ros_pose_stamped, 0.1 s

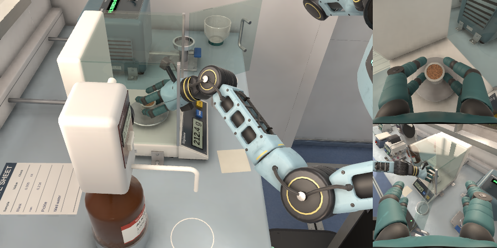R 440 -343 1231, 55 62 -56, 74 -67 0, 112, tips 19 -66 131, 19 66 131, -19 66 131, -19 -66 131. L 607 -151 983, 76 -34 -56, -45 -89 -7, 29, tips 19 23 131, 19 -23 131, -19 -24 132, -19 25 131. Camera 496 521 1555, 1 -72 -70, -100 -4 2
right_pose: {position: {x: 0.4398, y: -0.3427, z: 1.2309}, orientation: {x: -0.806, y: -0.360, z: -0.430, w: 0.192}}
right_gripper: {position: 0.1117}
right_thumb: {thumb_x: 0.0186, thumb_y: -0.0658, thumb_z: 0.1312}
right_index: {index_x: 0.0186, index_y: 0.0657, index_z: 0.1312}
right_middle: {middle_x: -0.0186, middle_y: 0.0657, middle_z: 0.1312}
right_ring: {ring_x: -0.0186, ring_y: -0.0657, ring_z: 0.1312}
left_pose: {position: {x: 0.6072, y: -0.1513, z: 0.9825}, orientation: {x: 0.855, y: -0.222, z: 0.462, w: 0.077}}
left_gripper: {position: 0.0295}
left_thumb: {thumb_x: 0.0186, thumb_y: 0.0230, thumb_z: 0.1312}
left_index: {index_x: 0.0186, index_y: -0.0227, index_z: 0.1311}
left_middle: {middle_x: -0.0186, middle_y: -0.0243, middle_z: 0.1317}
left_ring: {ring_x: -0.0186, ring_y: 0.0246, ring_z: 0.1313}

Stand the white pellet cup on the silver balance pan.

right_pose: {position: {x: 0.4401, y: -0.3427, z: 1.2308}, orientation: {x: -0.805, y: -0.361, z: -0.430, w: 0.193}}
left_pose: {position: {x: 0.6075, y: -0.1510, z: 0.9819}, orientation: {x: 0.855, y: -0.222, z: 0.462, w: 0.077}}
left_gripper: {position: 0.0523}
left_thumb: {thumb_x: 0.0186, thumb_y: 0.0355, thumb_z: 0.1312}
left_index: {index_x: 0.0186, index_y: -0.0352, index_z: 0.1311}
left_middle: {middle_x: -0.0186, middle_y: -0.0238, middle_z: 0.1297}
left_ring: {ring_x: -0.0186, ring_y: 0.0231, ring_z: 0.1293}
